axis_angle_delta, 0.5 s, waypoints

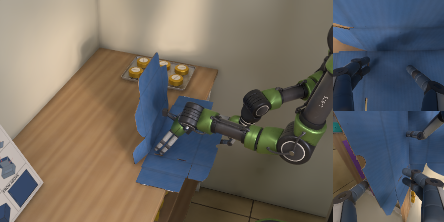R 436 -57 19, 80 -14 -58, 57 -9 82, 60, tips 0 -39 145, 12 38 146, -12 38 147. L 592 68 24, 51 1 -86, -8 -100 -6, 80, tips 0 49 145, 12 -48 147, -12 -47 146. Base. Camera 230 1301 1094, 23 -78 -59, -95 -31 4

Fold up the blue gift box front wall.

right position: 0.4 -0.1 2.0; rotation: 0.42 0.83 -0.36 1.7; gripper: 6.0; thumb: 0.0 0.0 0.0; index: 0.0 0.0 0.0; middle: 0.0 0.1 0.0
left position: -0.1 0.0 -1.6; rotation: -0.08 -0.67 0.73 0.1; gripper: 8.0; thumb: 0.0 0.0 0.0; index: 0.0 0.0 0.0; middle: 0.0 0.1 0.0
base: 0.0 0.0 0.0
